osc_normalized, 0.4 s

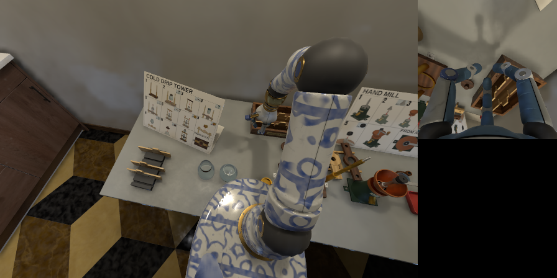R 494 22 139, -1 2 -100, 100 3 -1, 25, tips 0 -21 147, 17 10 146, -18 10 147. Base. Head 12 60. Camera 5 165 813, 49 10 -87, 21 -98 0

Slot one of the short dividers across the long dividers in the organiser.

[-0.394, 0.577, -0.002, -0.009, -0.013, -0.021, 0.64, 0.000, 0.000, 0.000, 0.000, 0.000, 0.000, 0.000, 0.000, 0.000, 0.000, 0.000, 0.000, 0.000, 0.000]
